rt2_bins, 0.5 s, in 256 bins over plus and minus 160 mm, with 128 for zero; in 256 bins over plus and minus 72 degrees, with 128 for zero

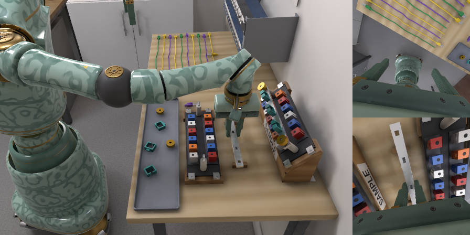R 649 -451 49, 0 -1 -100, -96 27 0, 17. L 458 49 227, 0 0 -100, 0 -100 0, 110. Camera 360 -968 625, 18 72 -67, 96 -27 -4

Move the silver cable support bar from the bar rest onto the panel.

0 65 146 168 128 128 128 255 128 128 128 128 128 128 0
